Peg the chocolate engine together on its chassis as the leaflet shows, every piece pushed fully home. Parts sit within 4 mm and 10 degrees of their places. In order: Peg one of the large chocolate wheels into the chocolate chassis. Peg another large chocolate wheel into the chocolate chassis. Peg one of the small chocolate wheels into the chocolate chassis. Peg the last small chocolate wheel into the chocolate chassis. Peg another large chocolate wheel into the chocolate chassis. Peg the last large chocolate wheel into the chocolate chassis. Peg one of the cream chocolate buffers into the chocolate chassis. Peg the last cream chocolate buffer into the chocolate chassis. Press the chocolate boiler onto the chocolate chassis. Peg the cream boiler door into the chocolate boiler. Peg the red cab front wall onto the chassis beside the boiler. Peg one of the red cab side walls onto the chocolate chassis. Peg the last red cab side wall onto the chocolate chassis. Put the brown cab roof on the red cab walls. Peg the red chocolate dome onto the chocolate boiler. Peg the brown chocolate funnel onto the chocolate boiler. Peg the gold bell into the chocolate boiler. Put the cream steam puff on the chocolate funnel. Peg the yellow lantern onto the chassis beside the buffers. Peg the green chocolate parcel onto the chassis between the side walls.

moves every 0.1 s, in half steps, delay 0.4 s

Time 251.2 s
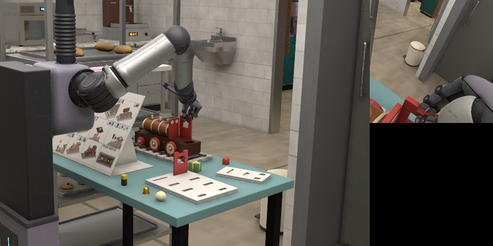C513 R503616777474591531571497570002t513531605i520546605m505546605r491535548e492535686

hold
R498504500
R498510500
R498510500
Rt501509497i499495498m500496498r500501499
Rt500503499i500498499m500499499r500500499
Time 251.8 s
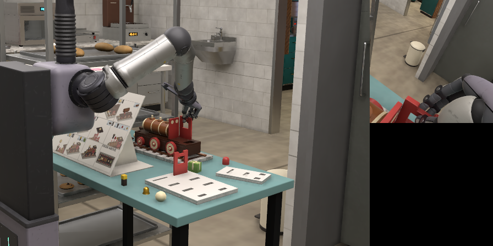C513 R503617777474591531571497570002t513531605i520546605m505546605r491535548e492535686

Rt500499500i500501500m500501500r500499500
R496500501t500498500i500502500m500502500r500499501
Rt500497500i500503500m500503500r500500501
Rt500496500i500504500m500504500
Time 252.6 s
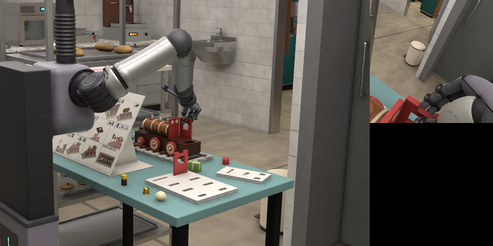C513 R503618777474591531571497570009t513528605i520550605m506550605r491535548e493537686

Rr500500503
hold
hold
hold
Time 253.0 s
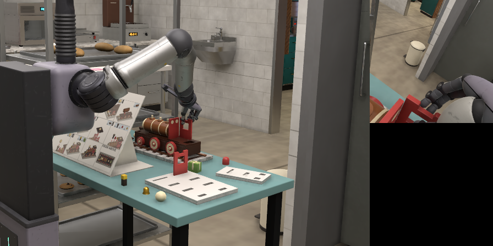C513 R503618777474591531571497570017t513524605i520554605m506554605r491534554e493536686

hold
hold
hold
hold
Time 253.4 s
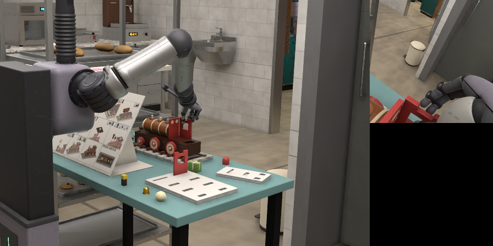C513 R503618777474591531571497570017t513524605i520554605m506554605r491534555e493536686

R498476500
R496458499t500499500m500501500
R501440496498494500500
R512428491500488498500
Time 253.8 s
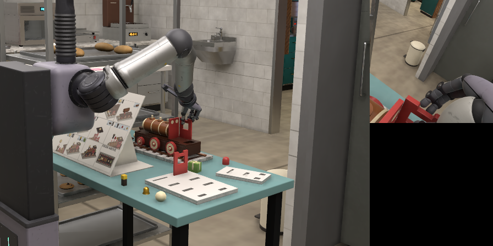C513 R503618777474591531571497570017t513524605i520554605m506554605r491534555e493536686

R529414490501486496500
R554412475501478496500
R588428449497462496500
R616450421495446495500
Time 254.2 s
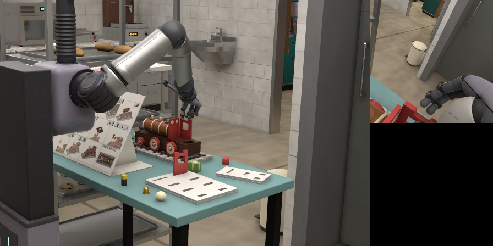C513 R503611777472591529569498573019t513523605i520554605m506555605r491534555e481525692

R630474398494432493500e579546476
R604490372494424493500e585548458
R555498350494418491500
R494500342496416491500
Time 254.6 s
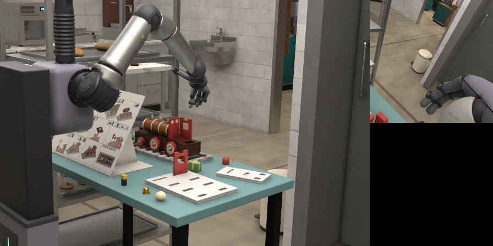C513 R515599771470592525555495584019t513523605i520555605m506555605r491534555e471520698

R439498345498414490500
R403502355498414492500
R382508363500414492500e473458430
R378530374501418494500e473466440
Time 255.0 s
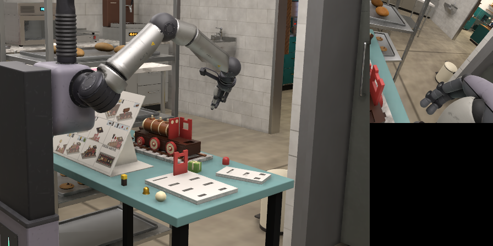C513 R527598748467594508514496599019t513523605i520555605m506555605r491534555e483525689

R382562385503424495500e486482452
R403588408501434496500
R430604437502448498500
R456600466502462498500
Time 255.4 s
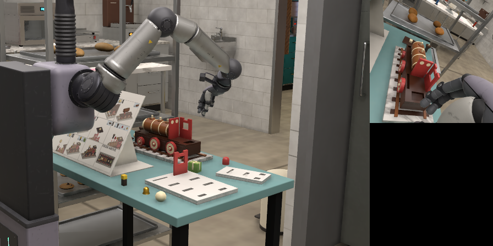C513 R511600725472596494468497595019t513523605i520555605m506555605r491534555e480519677

R476584484502476498500
R489558494
R494532499500494500500
hold
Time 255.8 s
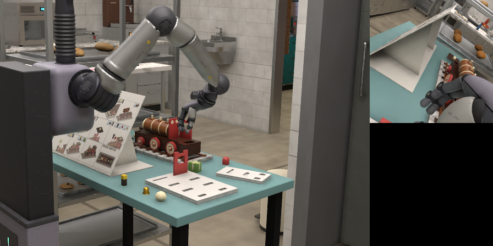C513 R499615712477596487441497580019t513523605i520555605m506555605r491534555e483521674

R496502501
hold
hold
hold
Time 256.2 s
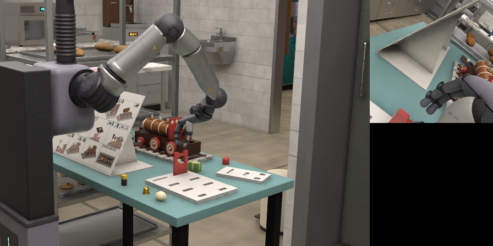C513 R498622712478597486436497577019t513523605i520555605m506555605r491534555e486525675

R498514502
R499530504500500498500
R499542504
R501542504t500502500i500499500m500499500e519524514
R498536502t500506498i500497499m499497499
R498528500t500501500i500499500m500499500
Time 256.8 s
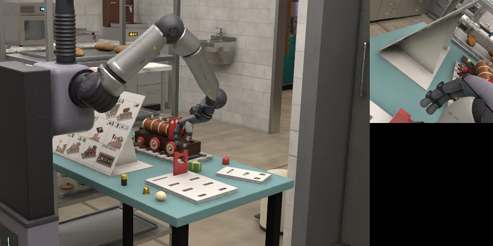C513 R498623712478596486436497577019t513523605i520555605m506555605r491534555e487526675

R496518501t500501500m500499500
Rt500499500
hold
Rt500503500i500496500m500496500
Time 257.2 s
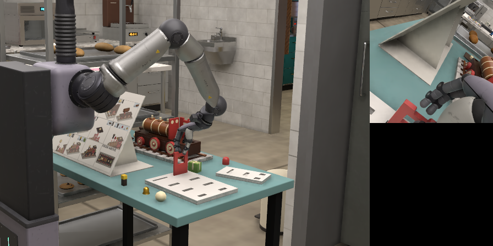C513 R498630712479597485436497577014t513526604i520553605m505553605r491534555e490530677

Ri500495500m500495500
Rt500503501i500495500m500495500
Rt500504500i500494500m500495500
Rt500504500i500494500m500495500
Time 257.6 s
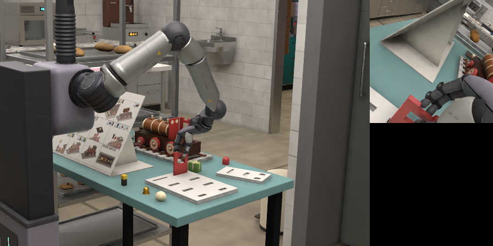C513 R498632712479597485436497577014t513526604i520553605m505553605r491534555e491530677

Rt500502500i500494500m500499500
Rt500505499i499498499m500498499
Rt501510497i499498498m499497498r500500498
Rt501514495i498496497m499495497
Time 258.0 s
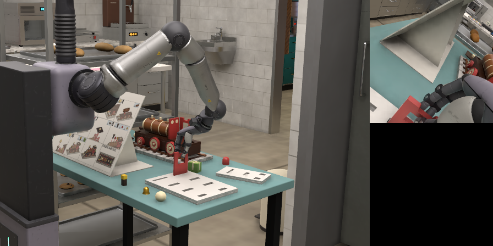C513 R498632712479597485436497577005t513529605i520547606m506547606r491534555e491530677

Rt501513495r500500498
Rt502513495i498493497m500493497r500500498
Rt501512496r500500498
Rr500500498
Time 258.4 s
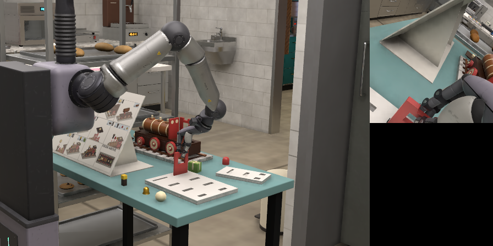C513 R498632712479597485436497577003t512530605i520545606m505546605r491534554e491530677

hold
Rr500500498
R498496500
R498490500
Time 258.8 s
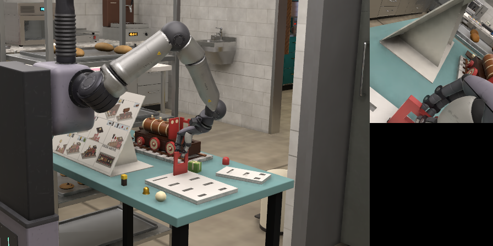C513 R498632712479597485436497577002t512531604i520546605m506546605r491534552e491530677

R498480500500498500500i499493498r500501498
R498466500500488500500
R496452501500472500500
R496444503500450500500
R497440505500432500500t502513496r500501499
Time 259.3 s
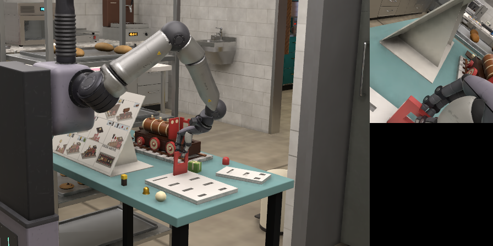C513 R498631712479597486436497577002t512531604i519546605m506546605r491534549e490530677

R497442505498422500500e478486543
R497444505498418500500e477488546
R496446503498416500500e474488544
R496448503498414500500e473488538
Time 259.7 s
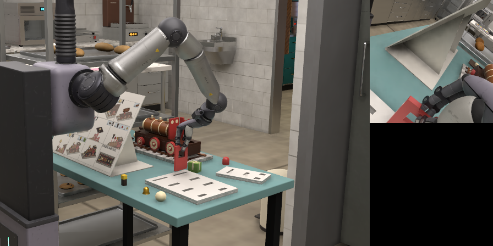C513 R498624712482597483424497564002t512531605i520545606m506546605r491535548e487527679

R496448503500414500500e472486534
R497446505500414500500
R498440511498414500500
R500438512498420500500
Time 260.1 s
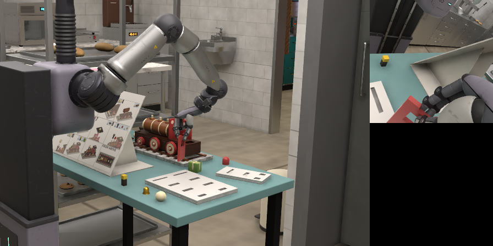C513 R498615712491597476403497524002t513531605i520545606m506546605r491536547e484524686

R502454512498442500500
hold
hold
R498496500
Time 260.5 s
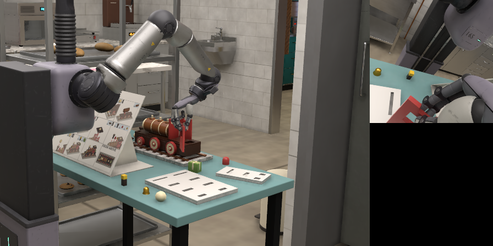C513 R499606713503597475403497476002t513531605i520545606m506546605r491536547e479521690

hold
hold
hold
R498498500
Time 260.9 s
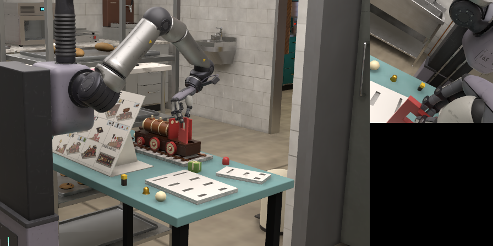C513 R499602714508597475409497458002t513531605i520545606m506546605r491536547e477521691

B501501504
B505503517
B510507534
B514511549
B517513560
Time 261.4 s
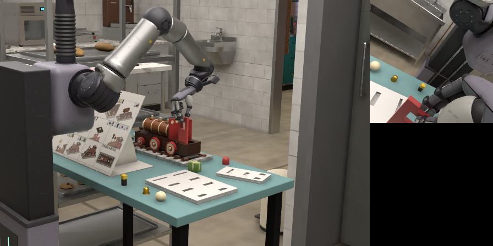C513 R499602715508597475409497458002t513531605i520545606m506546605r491536547e477520692

B519513564
B518513562
B515512555
B512509542
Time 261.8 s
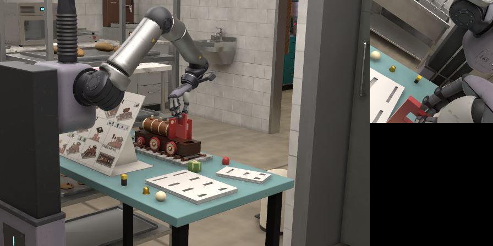C513 R495602739512596477417497444002t513531605i520545606m506546605r491536547e477520709

B507505525
hold
hold
hold
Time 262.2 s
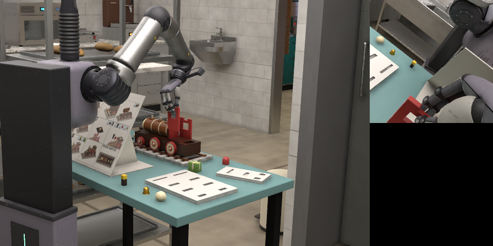C513 R488602760515596478426497433002t513531605i520545606m506546605r491536547e474520731

hold
hold
hold
hold
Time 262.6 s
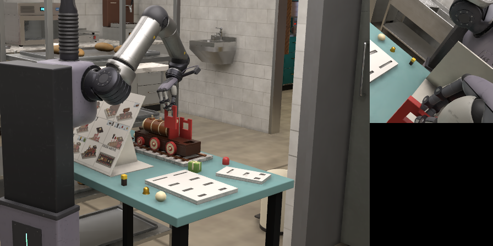C513 R488602761516597479427497432002t513531605i520545606m506546605r491536547e474520732

hold
R504528511
R511556524
R514568528
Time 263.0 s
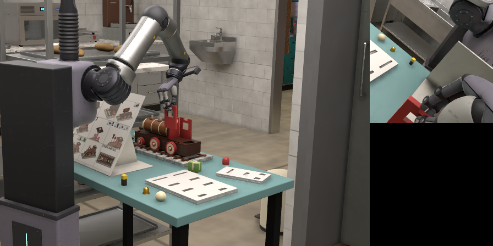C513 R488602762516597479427497432002t513531605i520545606m506546605r491536547e474521733

R515560523
R509540514
hold
hold
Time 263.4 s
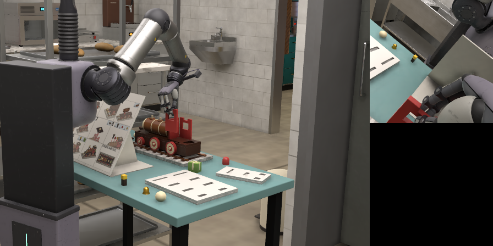C513 R490610765515596479427496432002t513531605i520545606m506546605r491536547e476525737

hold
hold
R498500500502498500500
R498502498504498501500
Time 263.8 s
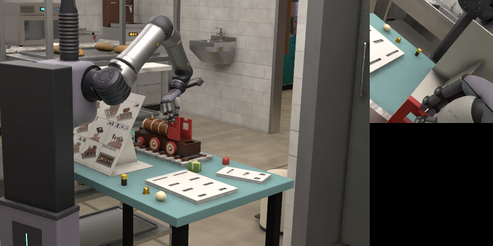C513 R491614766515596479427497432002t513531605i520545606m506546605r491536547e477529740

R498504498
R498504498504498501500
hold
hold
hold
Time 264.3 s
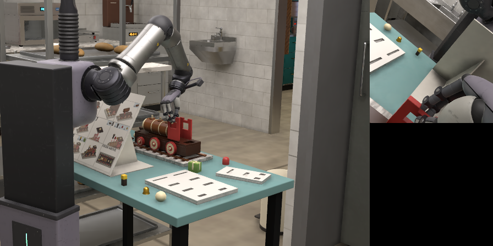C513 R491614766515597480428497431002t513531605i520545606m506546605r491536547e478528739

R498500500
R498502500
R498506500
R498508500
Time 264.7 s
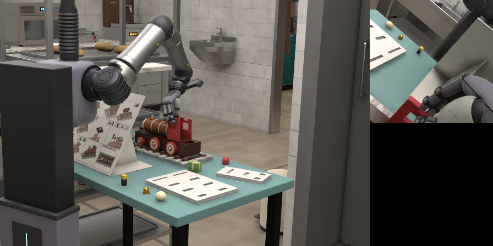C513 R491615766515597482428498430002t513531605i520545606m506546605r491536547e478528739

hold
hold
hold
hold
R498506498
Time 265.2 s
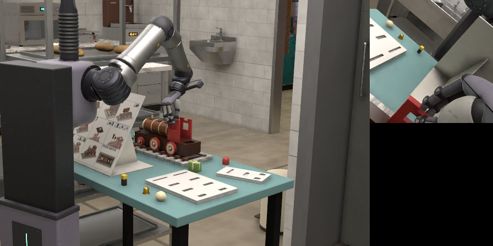C513 R491616766515597482428498431002t513531605i520545606m506546605r491536547e478529739

R498510498
R498510498
Rt501510497i499495498m499495498
Rt500503499i500498499m500498499
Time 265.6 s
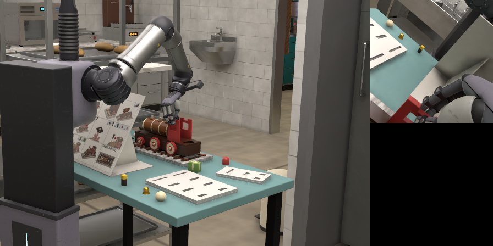C513 R491616766515597482428498430002t513531605i520545606m506546605r491536547e478529739

Rt500499500i500501500m500501500
Rt500498500i500502500m500502500
Rt500497500i500503500m500504500
Rt500496500i499504500m500504500
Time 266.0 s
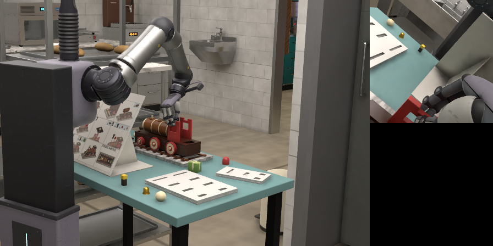C513 R491618766515597482428498430003t513530605i521546606m506546606r491536547e479530740

Rt500495500i499508500m500506500r500499504
Rt500497500i500506500
Rt500499500r500499504
Rr500499504
Rr500499504
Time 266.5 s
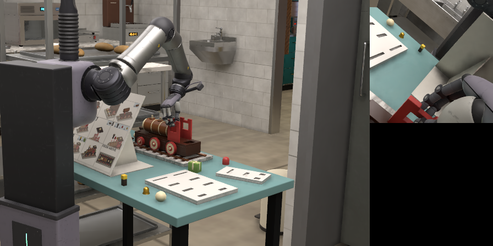C513 R491618766515597482428498430011t512526605i520550606m506550605r491536547e479530740

hold
Rr500500502
Rr500500501
hold
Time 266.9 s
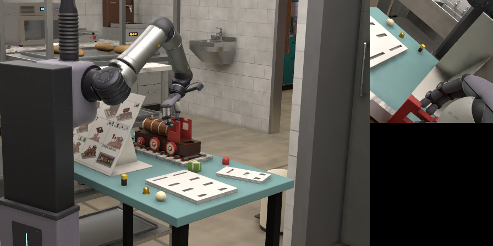C513 R491618766515597482428498431017t512524605i520555606m506554606r491534553e479530740

hold
R498478500
R492454502500502500500t500497500i500502500m500503500
R471428508500510500500t500489500i500511500m500512500
R444418516500522498500t500481500i500519500m500519500e465456481
R402432530500536498500t500477500i500523500m499522500e453460491
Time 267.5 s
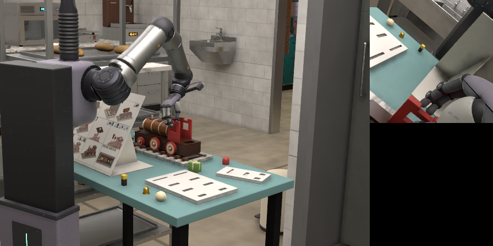C513 R491617766515597482428498430017t512524605i520555606m506554606r491534555e478530740

R370456545500550498500i500516499e448470505
R357478568500564500500t500491499e451488520
R359490590500574500500e454502532
R374496614500580500500e460516543
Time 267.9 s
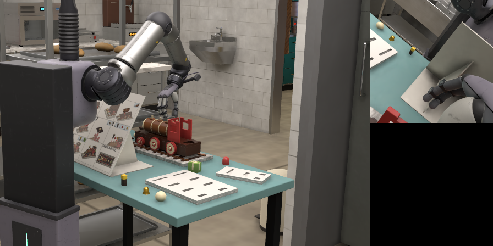C513 R484606768514597480422499438053t512507605i520573606m506572606r491534555e474524737

R390500629500584500500e465526548
R406500640500586502500e470534551
R418500646500588502500
R427504650500588502500
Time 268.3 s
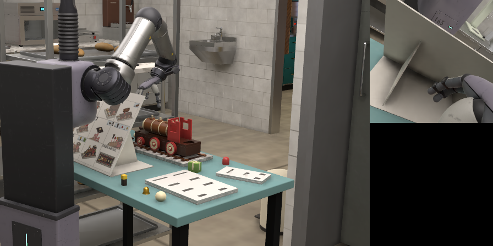C513 R462603781507597476404500470070t512498605i520581605m505580606r491534555e466523741

R431512651500588500500
R435534648500586500500
R437560640500584500500
R447598617502578502500e489574547
